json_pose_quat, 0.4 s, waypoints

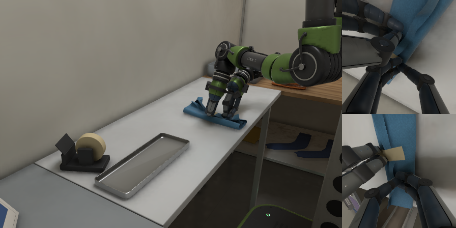R 315 94 28, 3 53 -85, -5 -85 -53, 0, tips 0 -3 145, 12 2 145, -12 1 146. L 366 131 38, 33 -21 -92, -30 90 -31, 0, tips 0 5 145, 12 -3 146, -12 -2 147. Base. Camera -139 1041 470, 56 -73 -39, -79 -61 1
{"right": {"position": [0.315, 0.094, 0.028], "rotation": [0.275, -0.961, 0.028, -0.009], "gripper": 0.000, "thumb": [0.000, -0.003, 0.145], "index": [0.012, 0.002, 0.145], "middle": [-0.012, 0.001, 0.146]}, "left": {"position": [0.366, 0.131, 0.038], "rotation": [0.146, -0.174, 0.965, -0.135], "gripper": 0.000, "thumb": [0.000, 0.005, 0.145], "index": [0.012, -0.003, 0.146], "middle": [-0.012, -0.002, 0.147]}, "base": [0.000, 0.000, 0.000]}

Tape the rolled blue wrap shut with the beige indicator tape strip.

{"right": {"position": [0.315, 0.093, 0.026], "rotation": [0.281, -0.959, 0.028, -0.010], "thumb": [0.000, 0.007, 0.140], "index": [0.012, -0.004, 0.142], "middle": [-0.012, -0.006, 0.143]}, "left": {"position": [0.367, 0.133, 0.028], "rotation": [0.135, -0.179, 0.961, -0.165], "thumb": [0.000, -0.007, 0.139], "index": [0.012, 0.005, 0.142], "middle": [-0.012, 0.008, 0.143]}}
